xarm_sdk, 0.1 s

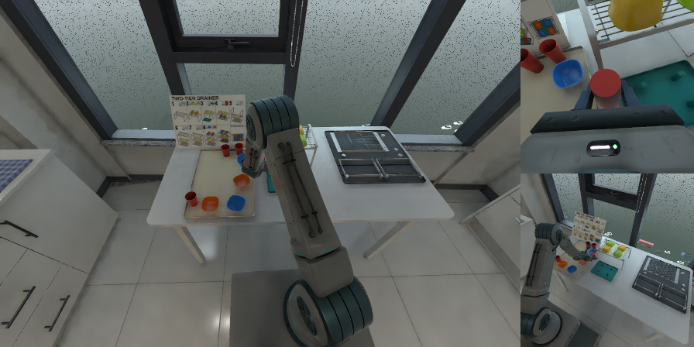R 681 102 93, 73 -19 -66, -25 -97 1, 47. Base. Camera 1 146 790, 66 -4 -75, -6 -100 0
arm.set_servo_cartesian([681.4, 101.8, 92.6, 179.3, -48.6, -13.8])
arm.set_gripper_position(360)
base.move(0.0, 0.0, 0.0)

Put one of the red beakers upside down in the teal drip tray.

arm.set_servo_cartesian([681.0, 44.0, 84.1, 179.5, -51.1, -21.0])
arm.set_gripper_position(345)
